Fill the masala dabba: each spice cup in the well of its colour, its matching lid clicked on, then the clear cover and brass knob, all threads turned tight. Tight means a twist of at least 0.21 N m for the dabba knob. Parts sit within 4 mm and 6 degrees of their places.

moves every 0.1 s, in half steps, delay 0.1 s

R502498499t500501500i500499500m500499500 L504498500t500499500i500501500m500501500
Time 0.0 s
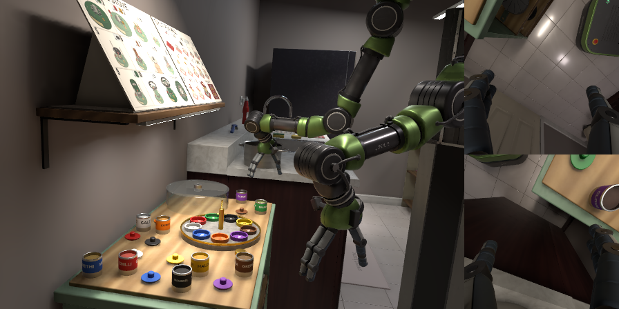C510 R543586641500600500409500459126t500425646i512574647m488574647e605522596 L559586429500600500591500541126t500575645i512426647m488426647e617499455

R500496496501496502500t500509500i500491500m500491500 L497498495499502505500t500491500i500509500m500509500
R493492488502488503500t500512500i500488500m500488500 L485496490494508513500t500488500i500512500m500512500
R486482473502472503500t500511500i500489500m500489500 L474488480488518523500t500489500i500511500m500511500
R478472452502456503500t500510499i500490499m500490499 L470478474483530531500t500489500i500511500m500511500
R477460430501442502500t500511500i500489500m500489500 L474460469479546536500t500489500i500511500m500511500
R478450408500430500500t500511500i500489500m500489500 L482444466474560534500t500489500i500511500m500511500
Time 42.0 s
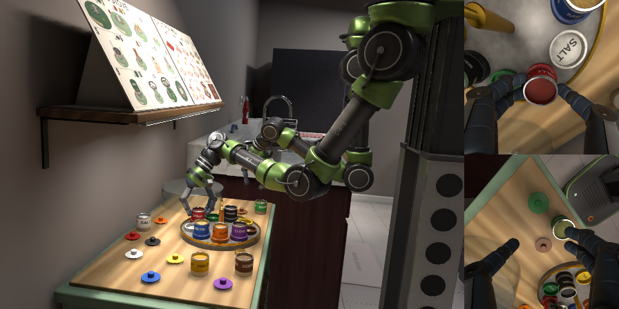C510 R528587595501600500571499430064t500459645i512540646m488540647e617568565 L478600543500600500409500458043t500530645i512471647m488470646e555556491

L502446487499502503500t500510500i500489500m500490500
L504440472t500510500
L507444445498506501500m500493500
L511450417500508500500
L521464394500510500500
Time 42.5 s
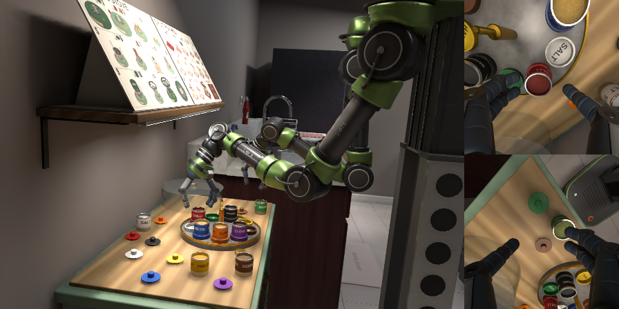C510 R528587595501600500571499430064t500459645i512540646m488540647e617568565 L478590538499600500408499460063t500541645i512460647m488461646e557558488

L535478379500512500500
L550492373500512500500
L559500372500512500500
L567506374499512498500
L571510376499512498500
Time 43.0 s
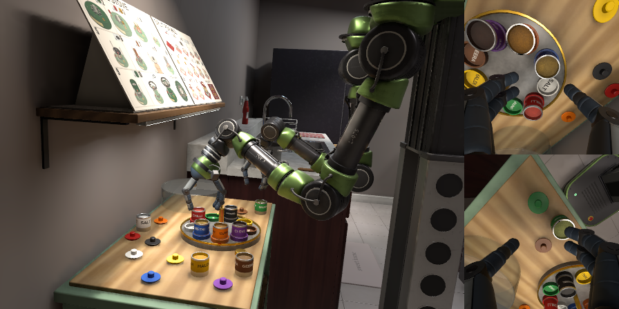C510 R528587595501600500571499430064t500459645i512540646m488540647e617568565 L486587514499600501405499467064t500541645i512460647m488460646e570565472

L571512376497512499500
L572514378498514501500
L572514378500514500500
L572514378500514500500
L572514378500512500500
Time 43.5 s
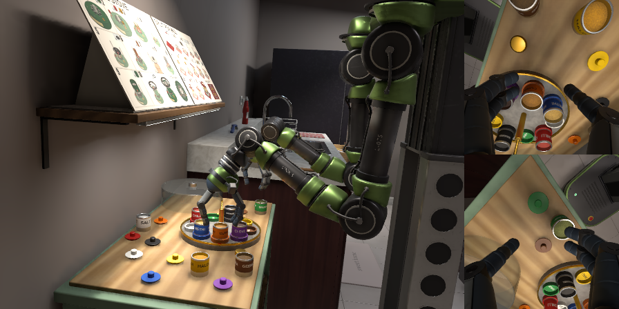C510 R528587595501600500571499430064t500459645i512540646m488540647e617568565 L500590490499600500403500476064t500541645i512460647m488460646e591568458

L569512382498512501500
L561510399498510501500
L550508419498508501500
L533506450
hold
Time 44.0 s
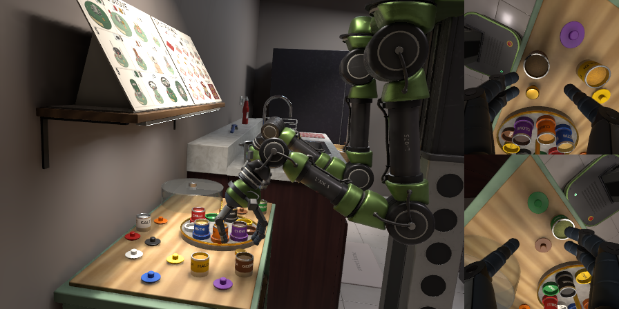C510 R528587595501600500571499430064t500459645i512540646m488540647e616568565 L512592470499600500401499484064t500541645i512460647m488460646e610566454

hold
hold
hold
L502514499t500496501i500504500m500504500
L500532500t500495501i500505500m500505500
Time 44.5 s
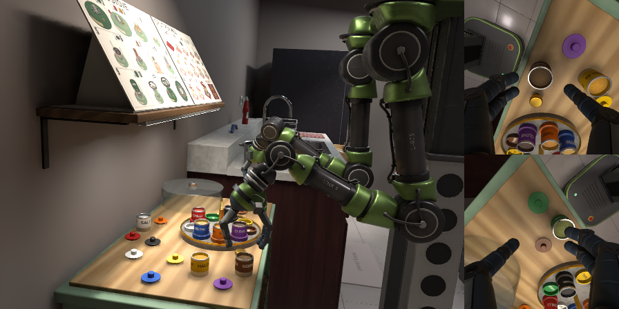C510 R528587595501600500571499430064t500459645i512540646m488540647e616568565 L514593468499600500401499484063t500541645i512460647m488461646e611565454

L500548500t500495500i500505500m500505500
L500554500t500495500i500505500m500505500
L503550501t500495500i500505500m500505500
L503540501t500495500i500505500m500505500
L503524501t500495500i500505500m500505500
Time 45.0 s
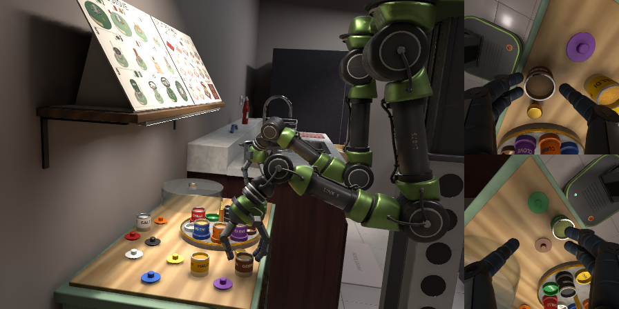C510 R528587595501600500571499430064t500459645i512540646m488540647e616568565 L513602468499600500401499484048t500533646i512468647m488468647e614565453

L502512499t500495500i500505500m500505500
Lt500495500i500505500m500505500
Lt500498500i500505500m500501500
Lt500498500i500502500m500501500
Lt500493498i500504499m500505499
L503498501t500490497i500507498m500508498
R504500495 L503484505t500492498i500506499m500506499
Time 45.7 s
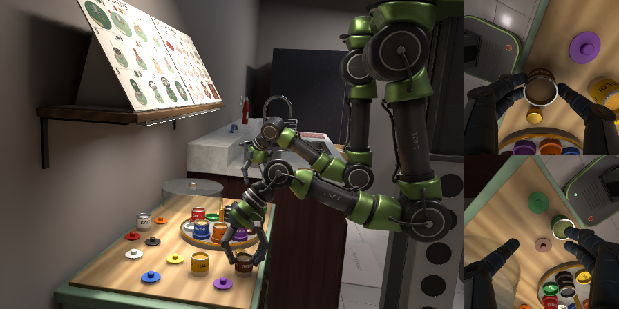C510 R528587595501600500571499430064t500459645i512540646m488540647e616568565 L513604468499600500401499484040t500528645i512472647m488471647e614564453

R507502491500502500500 L508468514t500492498i500507498m500507498
R512506486500504500500 L517450532
R515510482501506502500 L526442552
R520514474501508502500 L534446577501500497500t500491498
R522516471501510502500 L540456597i500508498m500508498
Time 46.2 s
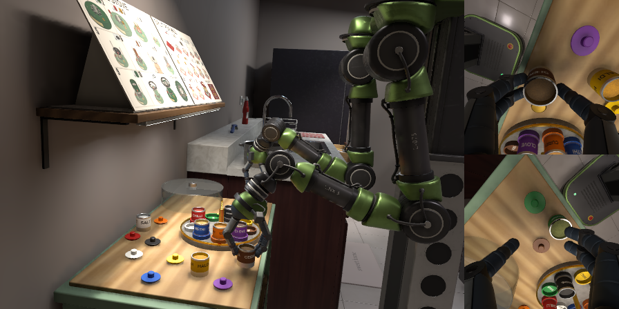C510 R529589593500600500570500428064t500459645i512540646m488540647e620567565 L516597473499600500401499484039t500528645i512472647m488472646e612565450

R524516470501512502500 L541468615t500489497i500509498m500509498
R522516471500510500500 L541478627
R518512475500508500500 L540486632
R514510480498506501500 L537492636
R509506488 L531496633
